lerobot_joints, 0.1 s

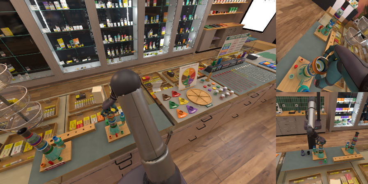R joints -9 42 -15 87 -130 -69 64, 535 102 225, -9 -3 -100, 1 100 -3, 37, tips 14 11 115, 15 82 114, 6 45 63, -10 43 56, -22 42 51. Torso joints 932. Base. Camera 20 120 866, 68 -31 -66, -41 -91 0
{"j1.pos": -9.4, "j2.pos": 42.2, "j3.pos": -14.9, "j4.pos": 86.8, "j5.pos": -130.5, "j6.pos": -68.7, "j7.pos": 63.9, "grip.pos": 39, "thumb_x.pos": 14.4, "thumb_y.pos": 11.0, "thumb_z.pos": 115.0, "index_x.pos": 15.4, "index_y.pos": 81.8, "index_z.pos": 114.2, "middle_x.pos": 6.2, "middle_y.pos": 44.8, "middle_z.pos": 62.9, "ring_x.pos": -10.1, "ring_y.pos": 42.8, "ring_z.pos": 56.2, "little_x.pos": -22.0, "little_y.pos": 42.1, "little_z.pos": 50.9, "t1.pos": 932.4, "forward.pos": 0.0, "left.pos": 0.0, "turn_left.pos": 0.0}

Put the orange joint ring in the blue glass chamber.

{"j1.pos": -9.8, "j2.pos": 40.6, "j3.pos": -15.3, "j4.pos": 86.5, "j5.pos": -131.2, "j6.pos": -70.1, "j7.pos": 65.4, "grip.pos": 38, "thumb_x.pos": 14.3, "thumb_y.pos": 11.3, "thumb_z.pos": 114.7, "index_x.pos": 15.5, "index_y.pos": 81.4, "index_z.pos": 114.2, "middle_x.pos": 6.2, "middle_y.pos": 44.9, "middle_z.pos": 62.8, "ring_x.pos": -10.3, "ring_y.pos": 42.5, "ring_z.pos": 56.5, "little_x.pos": -21.6, "little_y.pos": 42.1, "little_z.pos": 50.8, "t1.pos": 932.5, "forward.pos": 0.0, "left.pos": 0.2, "turn_left.pos": 0.0}
